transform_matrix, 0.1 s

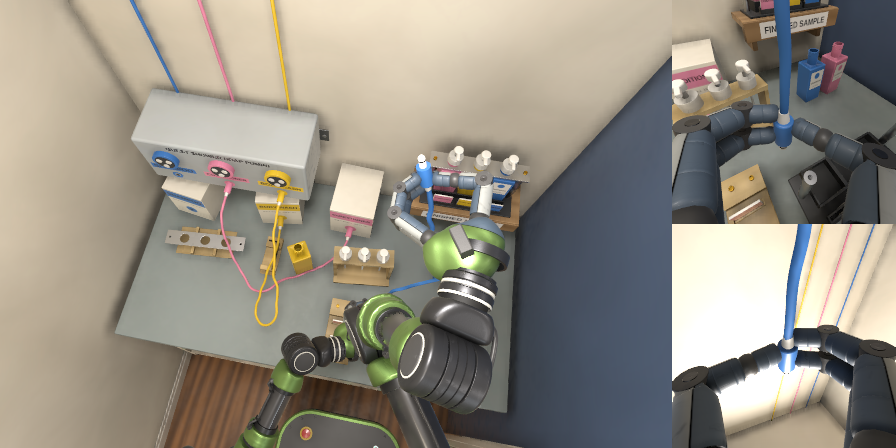R 541 -27 1665, 88 46 -14, -48 82 -30, 7, tips 0 -10 125, 12 14 130, -12 15 130. L 505 -19 1005, 83 -43 -35, -49 -87 -11, 10, tips 0 14 128, 12 -12 130, -12 -14 130. Base. Camera 249 28 2173, 37 8 -93, 19 -98 -1
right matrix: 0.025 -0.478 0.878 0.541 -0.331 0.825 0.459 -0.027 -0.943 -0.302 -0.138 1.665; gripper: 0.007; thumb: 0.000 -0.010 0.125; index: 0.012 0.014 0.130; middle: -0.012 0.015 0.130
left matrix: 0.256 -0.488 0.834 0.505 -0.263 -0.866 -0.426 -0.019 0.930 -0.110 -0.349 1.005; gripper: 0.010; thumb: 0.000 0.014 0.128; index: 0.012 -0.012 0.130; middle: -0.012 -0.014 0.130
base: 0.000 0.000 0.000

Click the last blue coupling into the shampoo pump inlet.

right matrix: 0.024 -0.478 0.878 0.541 -0.332 0.825 0.458 -0.027 -0.943 -0.302 -0.139 1.665; gripper: 0.000; thumb: 0.000 0.009 0.110; index: 0.012 -0.007 0.118; middle: -0.012 -0.006 0.117
left gripper: 0.000; thumb: 0.000 -0.011 0.107; index: 0.012 0.007 0.117; middle: -0.012 0.007 0.117
